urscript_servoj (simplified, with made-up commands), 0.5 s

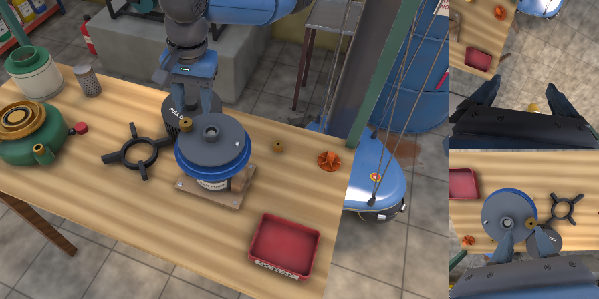R joints 34 29 88 0 -113 150, 513 -507 235, 6 -4 -100, -7 -100 3, 45. L joints -24 52 63 0 -115 24, 637 -38 327, 0 0 -100, 0 100 0, 94. Torso joints 834. Base. Camera 973 -350 716, -59 -13 -80, -15 99 -4
right: servoj([0.5943, 0.5034, 1.5424, 0.0032, -1.9762, 2.6196])
right: rq_move(134)
left: servoj([-0.4270, 0.9060, 1.0968, -0.0001, -2.0023, 0.4270])
left: rq_move(0)
set_torso([0.834])
set_base([0.000, 0.000, 0.0000])

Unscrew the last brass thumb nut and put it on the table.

right: servoj([0.6158, 0.5691, 1.2958, -0.0002, -1.8651, 2.9892])
left: servoj([-0.4273, 0.9064, 1.0960, -0.0003, -2.0026, 0.4272])
set_base([0.000, 0.000, 0.0001])
